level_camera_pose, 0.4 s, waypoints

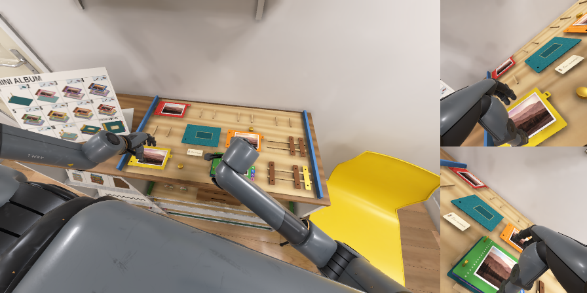R 54 551 321, 0 100 0, 16 0 99, 70, tips 17 -13 122, 29 105 124, 6 43 78, -13 39 71. L -302 585 366, 0 100 0, -13 0 -99, 67, tips 17 -5 124, 27 -89 125, 6 -88 125, -16 -88 121. Base. Head 19 56. Camera 645, 0 83 56, 100 0 0
R514638330500600500516500599070t500500500i500500500m500500500r500500500 L425646341500600500487500401067t500500500i500500500m500500500r500500500 B500500500 E500500

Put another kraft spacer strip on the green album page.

R522636328500600500488500599050t500513502i498480495m500501497r500501496 E501500
